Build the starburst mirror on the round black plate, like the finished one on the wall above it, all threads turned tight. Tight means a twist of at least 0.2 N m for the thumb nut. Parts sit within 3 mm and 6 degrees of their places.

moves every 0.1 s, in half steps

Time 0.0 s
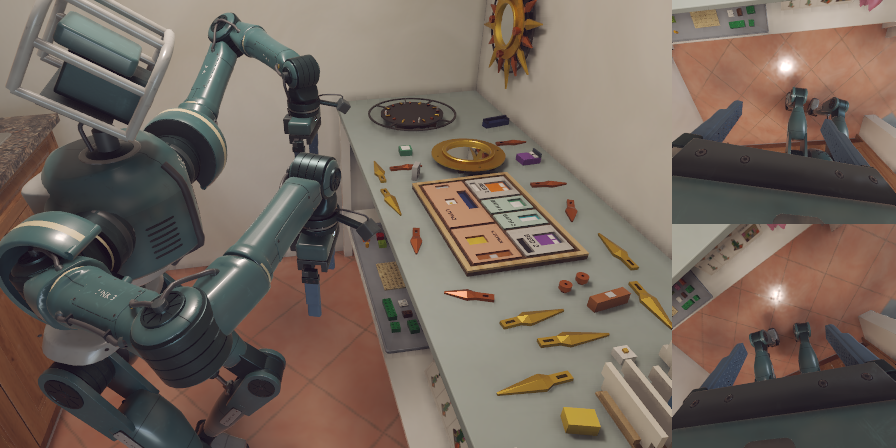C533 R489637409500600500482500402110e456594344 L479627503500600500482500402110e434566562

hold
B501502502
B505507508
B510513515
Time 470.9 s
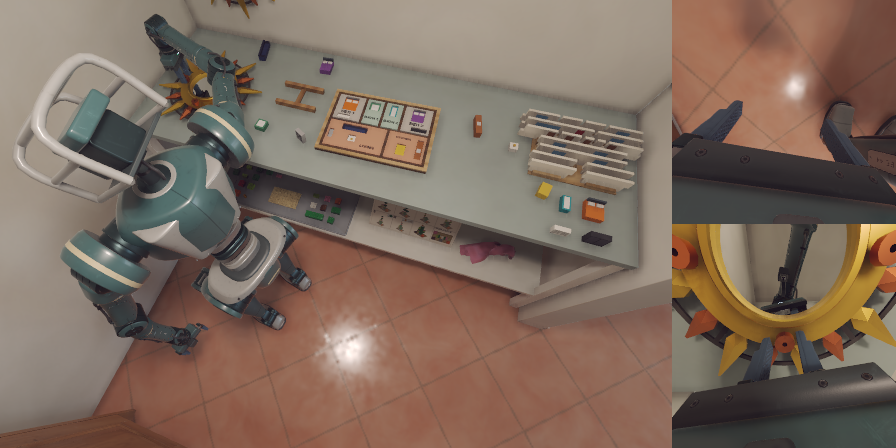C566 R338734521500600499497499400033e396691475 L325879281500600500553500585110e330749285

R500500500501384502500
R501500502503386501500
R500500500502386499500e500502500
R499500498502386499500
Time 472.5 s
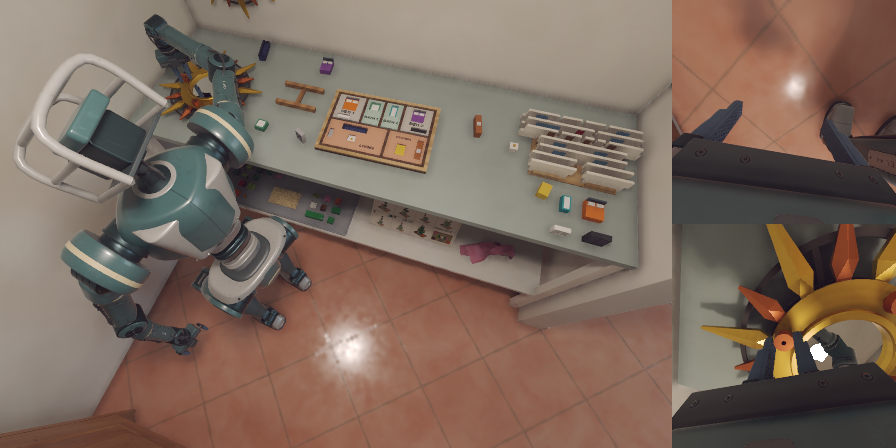C566 R338734521500600500597500526026e397689476 L325879281500600500553500585110e329749284

R504500500499580498500
R504500500499602498500
R504500500497616499500
R504500500498618501500
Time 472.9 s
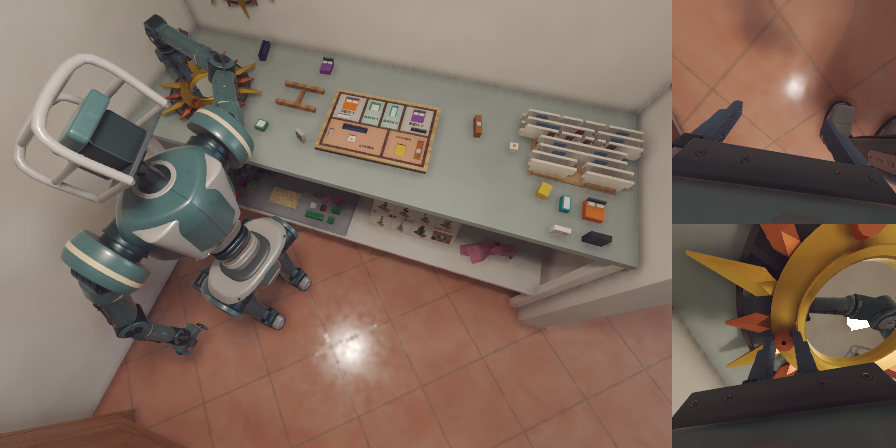C566 R338734521500600500590500456026e397689476 L325879281500600500553500585110e329749284

R504500500500618500500
R504500500499616498500
R504500500497616499500
R504500500497618499500e495512496
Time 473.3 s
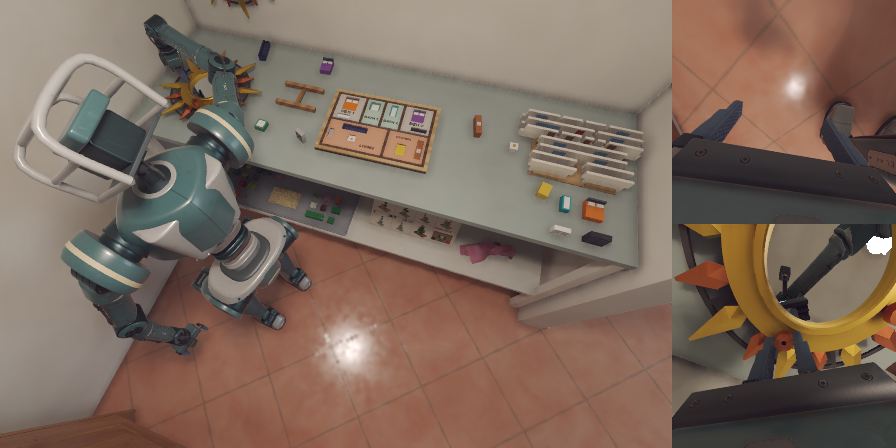C566 R338734521500600500530500404026e397690476 L325879281500600500553500585110e329749284

R504500500497618499500
R504500500497618499500
R504500500497618499500
R504500500497618499500
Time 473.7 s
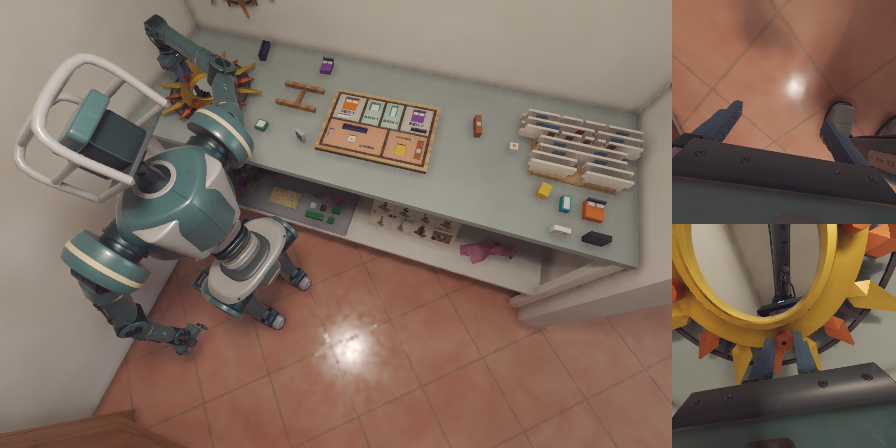C566 R338734521500600500450500414026e396692475 L325879281500600500553500585110e330749284

R504500500498618501500
R504500500498618501500
R504502500498616501500
R504502500497616499500
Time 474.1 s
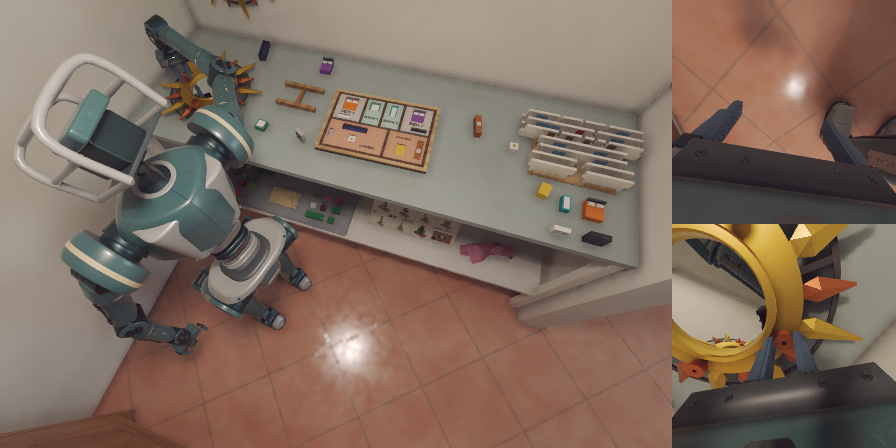C566 R338734521499600501403500477026e396693475 L325879281500600500553500585110e330749285

R504502500497618499500
R504502500498618501500e495516496
R504502500498618501500
R504502500498618501500
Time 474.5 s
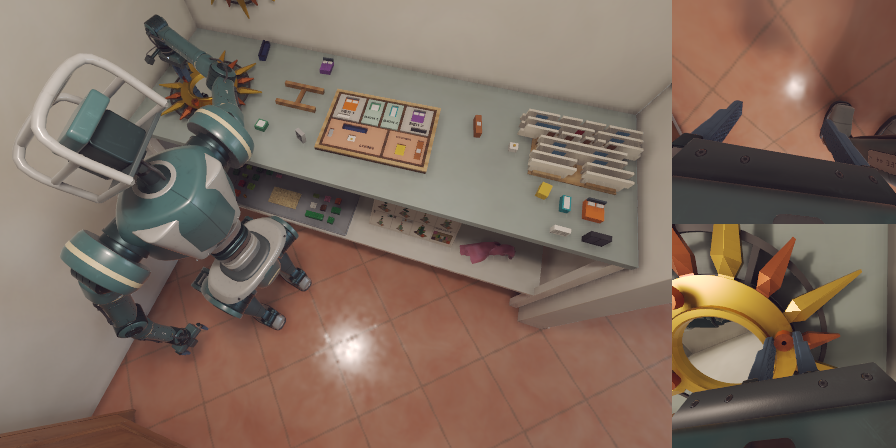C566 R338734521499600500417499556026e394696474 L325879281500600500553500585110e330749284

R504502500498618501500
R504502500497614499500
R500500500500468500500
hold
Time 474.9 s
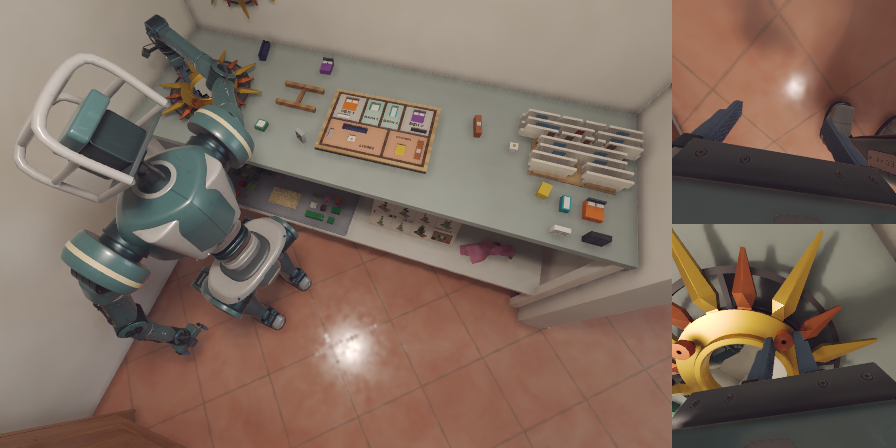C566 R338734521499600500436499577026e394696473 L325878281500600500553500585110e330749284

hold
hold
hold
R499500498500512500500
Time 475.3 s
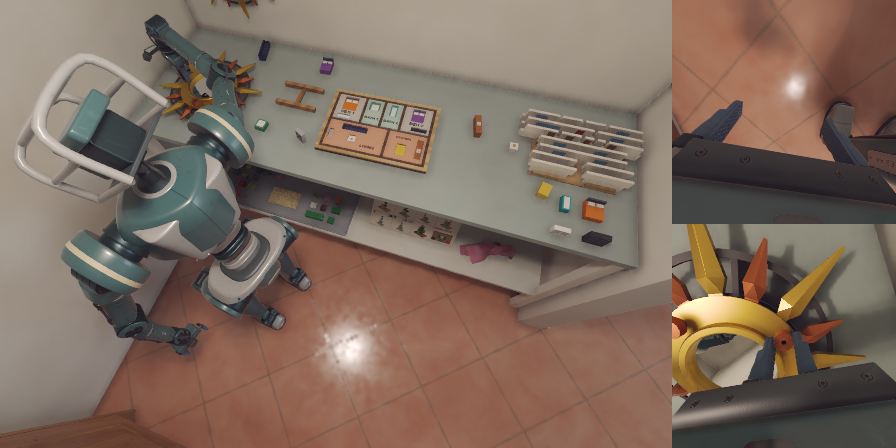C566 R338734521499600500428499570025e394696474 L325878281500600500553500585110e330749284

R499500498500528500500
R500500500500546500500
R502500499500560500500
R502500499500568500500
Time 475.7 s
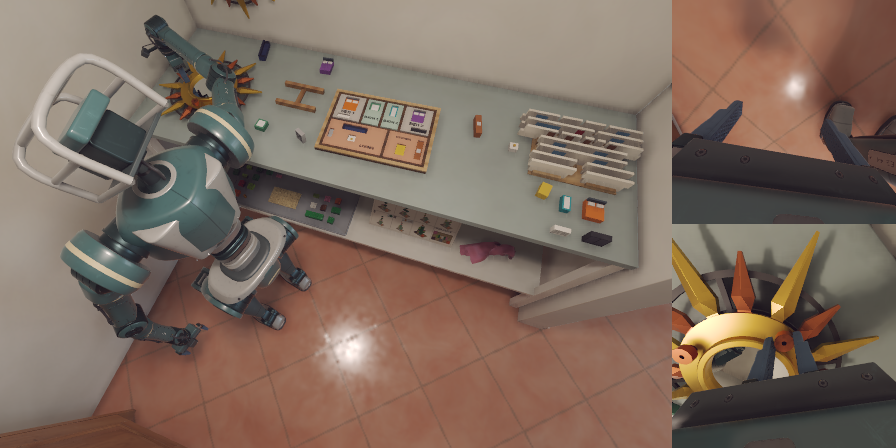C566 R338734521499600501455499589026e394697473 L325879281500600500553500585110e330749284

R502500499500568500500
R502500499498556501500
R502500499498542501500
R504500498500522500500
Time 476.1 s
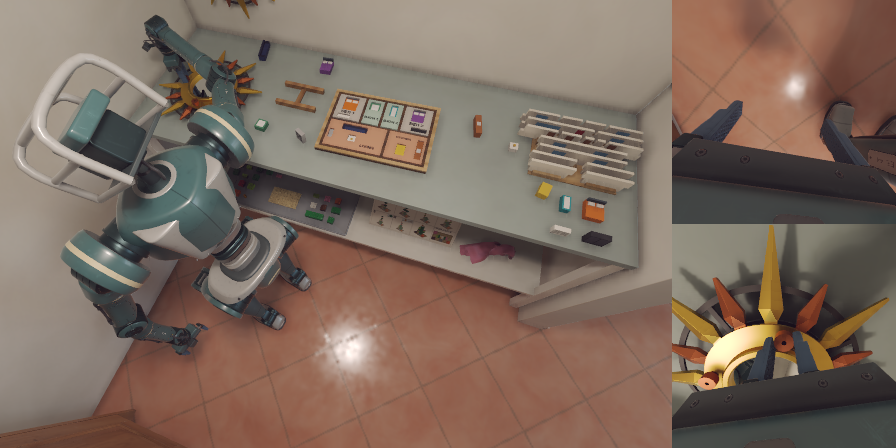C566 R338734521499600501489499599026e394697473 L325878281500600500553500585110e330749284

hold
R502500499499502498500
R502500499499502498500
hold
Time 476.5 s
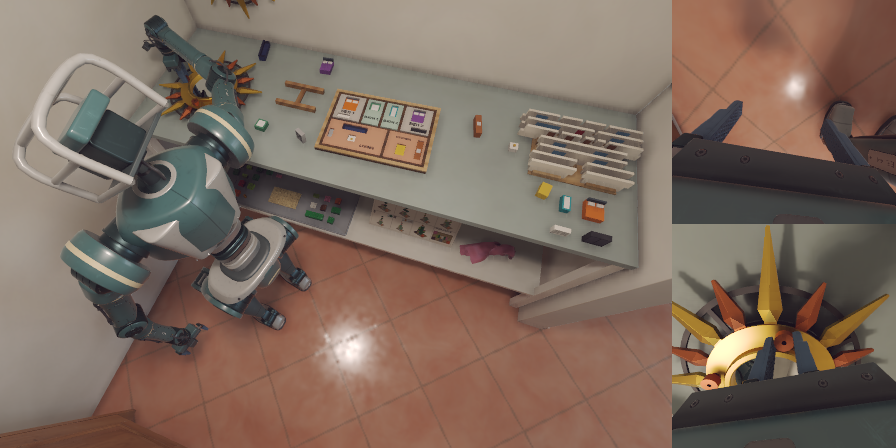C566 R338734521500600501490499600025e394697473 L325878281500600500553500585110e330749284

R502500499500502500511
hold
hold
hold
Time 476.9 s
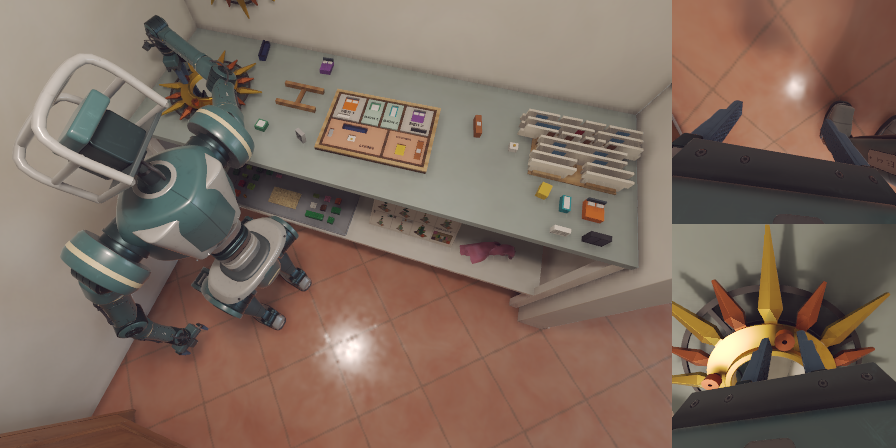C566 R338734521500600501491499600036e394698473 L325878281500600500553500585110e330749284

R500498500
R500486500
R500470500
R500442500500498500500
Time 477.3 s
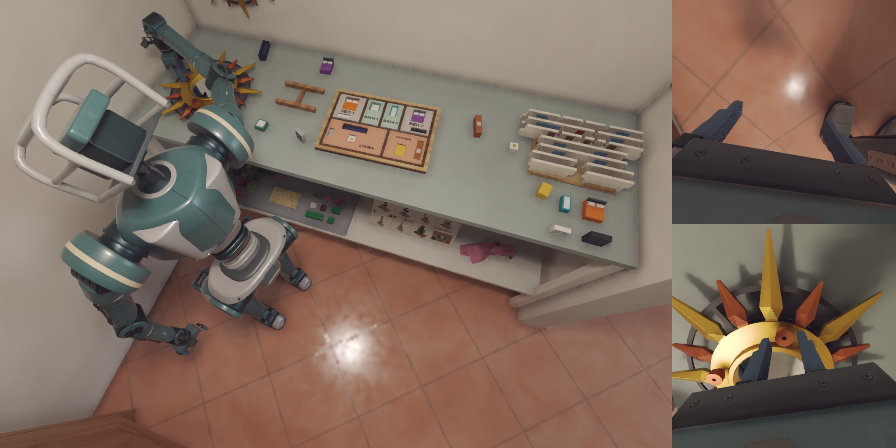C566 R338730521500600501491499600036e394696473 L325878281500600500553500585110e330749284

R500422500500494500540
R501420493499480498540
R499434485499462498540e501460506
R495460478502440499540e518462513
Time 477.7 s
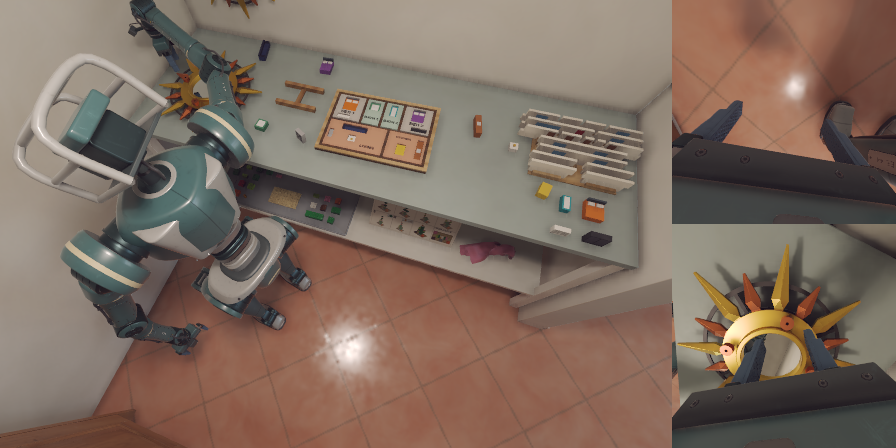C566 R338715519500600501472499596058e392688475 L325879281500600500553500585110e330749284

R496482475502426499540e529470512
R496498471499418498540e528478510
R496500471499414498538e521490505
R496500471499414498500e519488506
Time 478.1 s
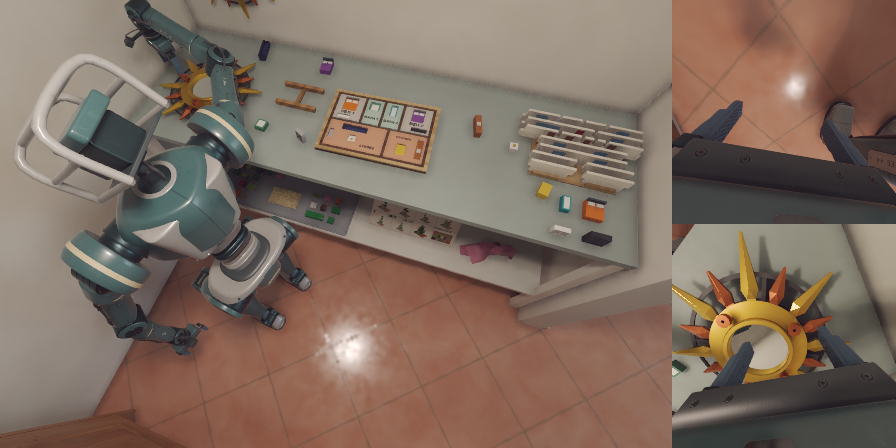C566 R337714513500600501422499563094e397683477 L325879281500600500553500585110e329749284

R495500469499414498500e515488503
R495500469500414500500
R493500470502414499500
R496502471502414499500
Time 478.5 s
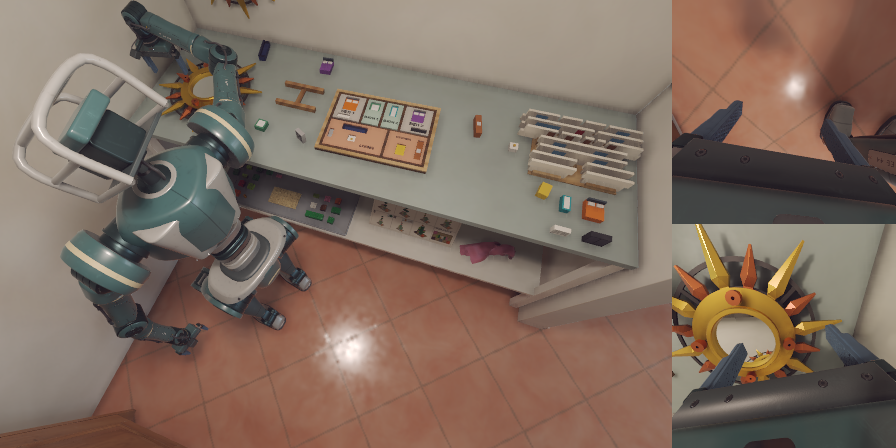C566 R335714506500600502400500506110e400682477 L325878281500600500553500585110e330749284

R496500471499414498500
R496500471499414498500e510486502
R494500471499414498500e511484503
R496500471500416500500
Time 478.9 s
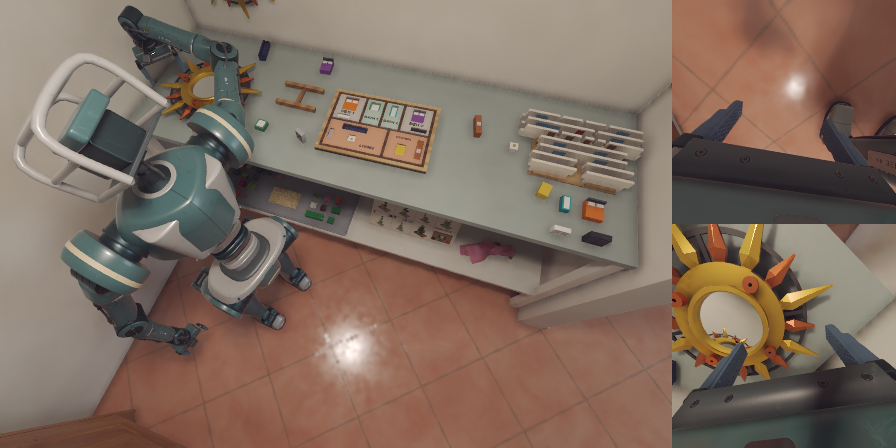C566 R335714500501600501416501446110e402680478 L325878281500600500553500585110e330749285

R496500471500416500500
R495500469501414497500
R493500470501414497500 L500500500
R493500470499414498500
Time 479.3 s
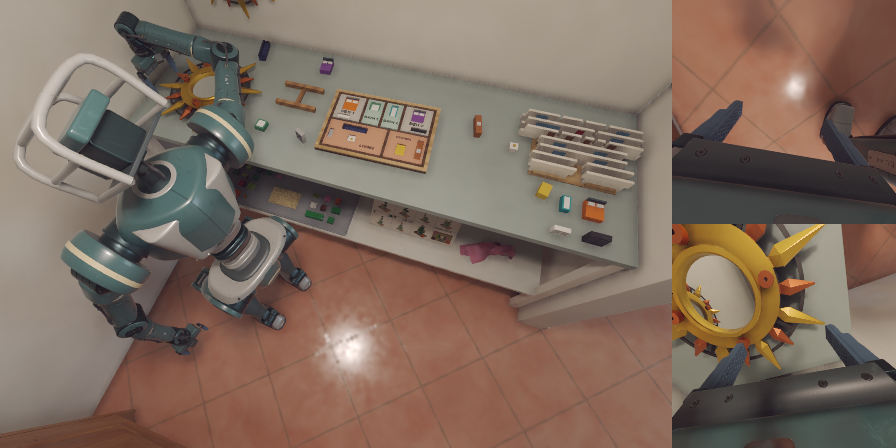C566 R333714494501600502463502407110e403680478 L325879281500600500553500585110e330749285

R496500471500414500500
R496500471500414500500
R496500471499414498500
R493500470499414498500
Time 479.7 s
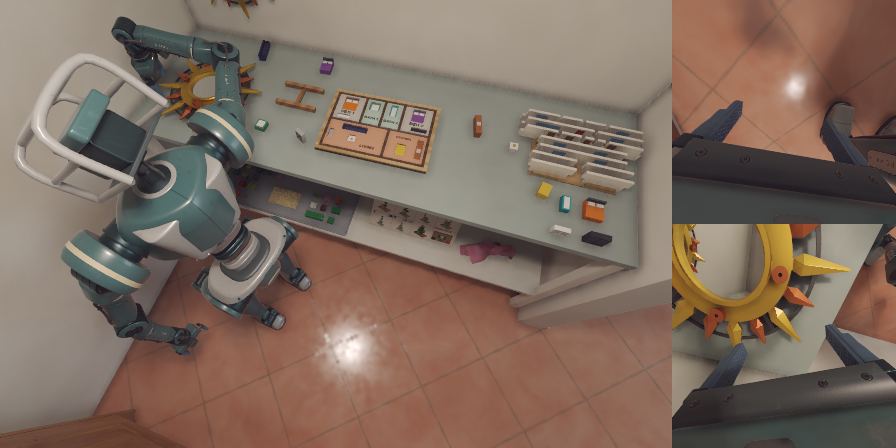C566 R332714488501600502524501403110e403681478 L325879281500600500553500585110e330749285

R493500470499414498500
R496500471500414500500
R496500471500414500500
R496500471499414498500e498492501
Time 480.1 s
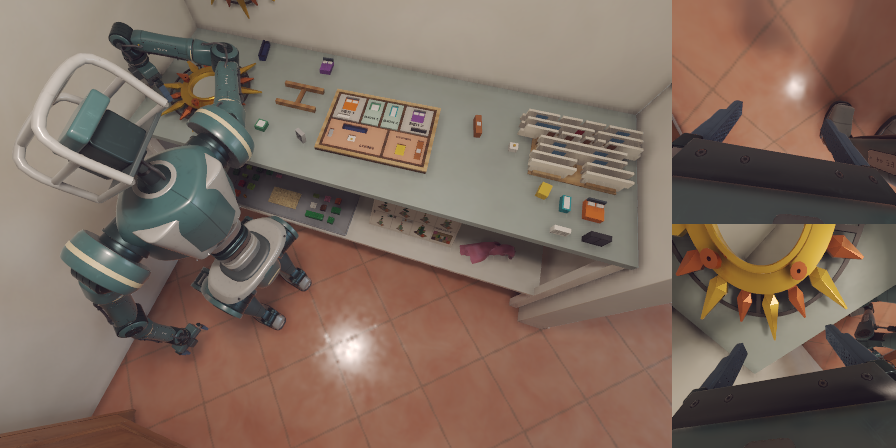C566 R331714482500600502576501435110e403681478 L325878281500600500553500585110e330749285

R495500469499414498500e498482501
R496500471499414498500e498484501
R496500471500414500500
R493500470500414500500
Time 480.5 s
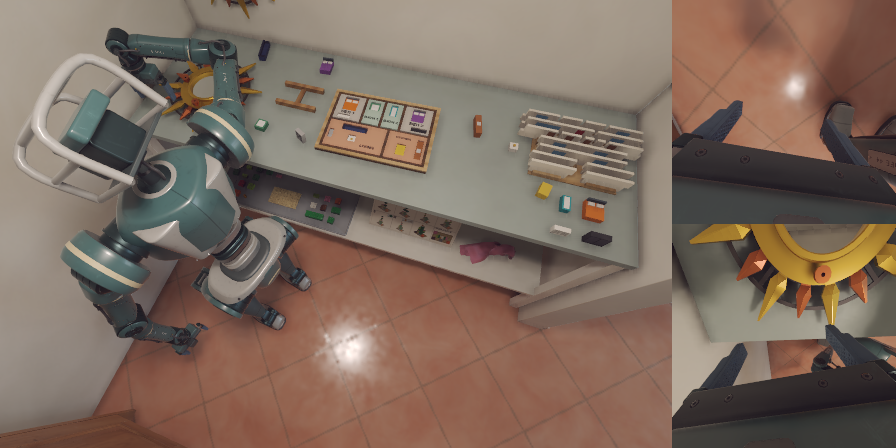C566 R330714475500600501600500492110e402678478 L325879281500600500553500585110e330749284

R495500469499416498500
R496500471499418498500
R496500475500424500500
R497500481500442500500
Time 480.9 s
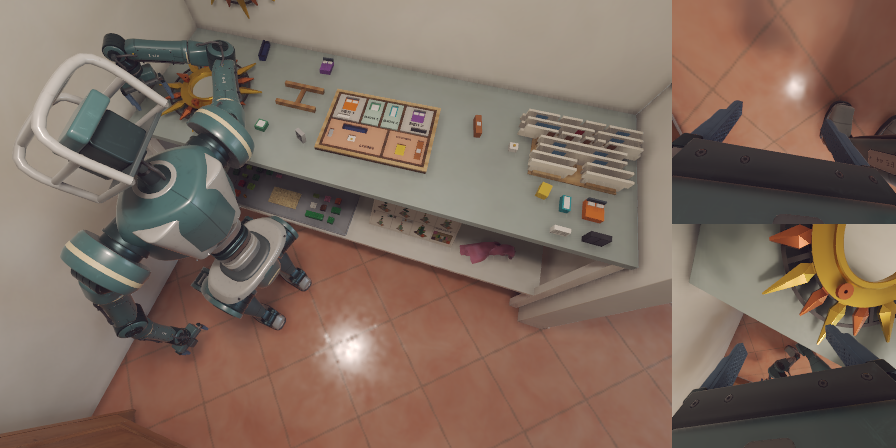C566 R329714470500600501588499547110e401679477 L325879281500600500553500585110e330749284

R498500488500462500500
R499500494499482498500
hold
R500500500500500500500
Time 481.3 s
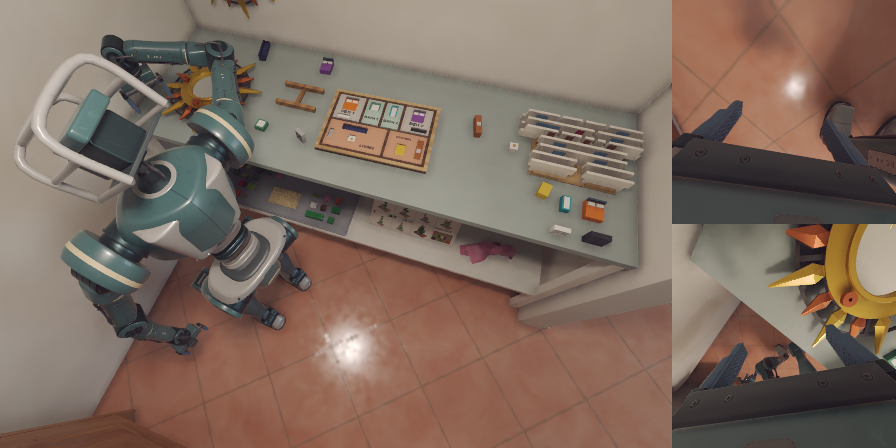C566 R329714468501600501582499558110e400679477 L325879281500600500553500585110e330749284

hold
hold
hold
hold
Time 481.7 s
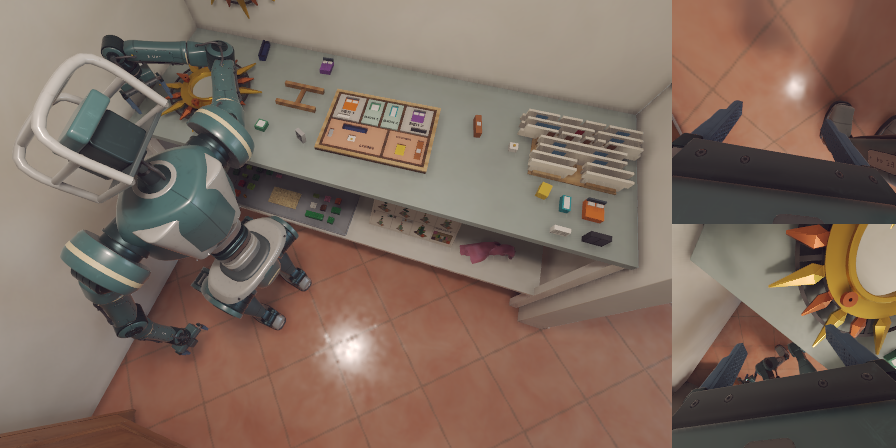C566 R329714468501600501582499558110e400679477 L325879281500600500553500585110e330749284

hold
hold
hold
hold
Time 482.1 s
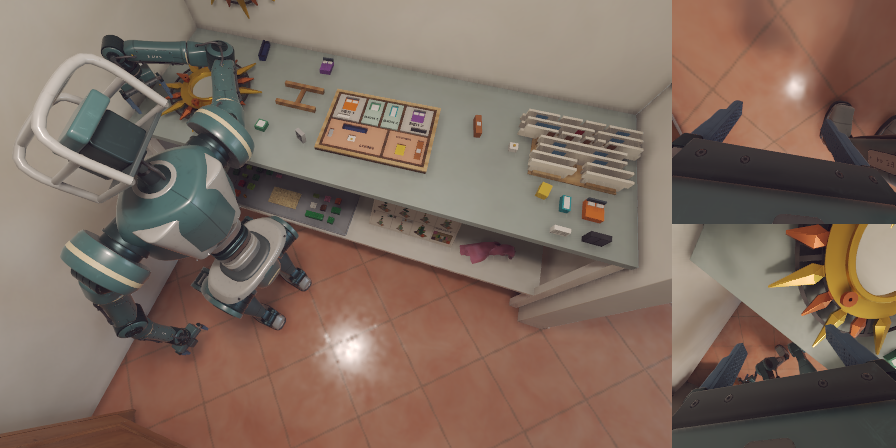C566 R329714468501600501582499557110e400679477 L325879281500600500553500585110e330749284

done
